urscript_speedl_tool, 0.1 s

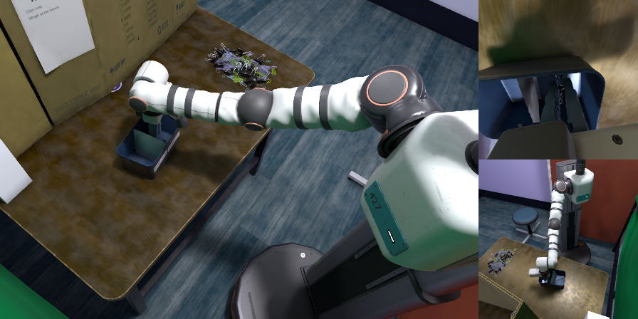R -134 781 584, -3 100 -2, 19 3 98, 11. Camera 822, 12 83 55, 99 -14 0

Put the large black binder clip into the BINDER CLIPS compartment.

speedl(in_tool([0.000, 0.000, 0.000, 0.00, 0.00, 0.00]), a=5)
rq_move(254)
